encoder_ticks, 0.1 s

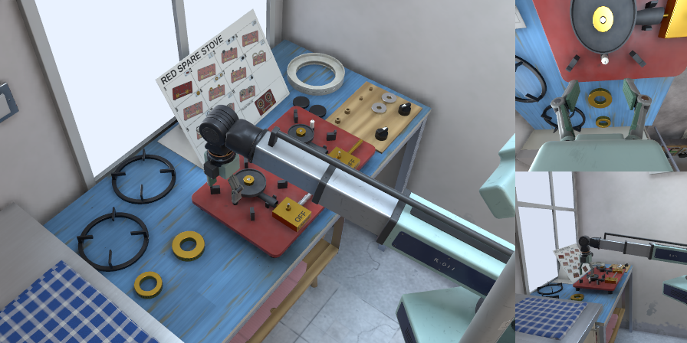R joints -53 100 140 140 0 -100 102, 486 584 124, 0 0 -100, -76 -65 0, 73. Torso joints 536. Base. Camera -433 630 1241, 65 -9 -75, -14 -99 0
1441,3183,140,140,2045,913,3213,73,536,0,0,2048

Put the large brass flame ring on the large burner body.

1402,3181,147,147,2050,913,2986,81,536,0,0,2048
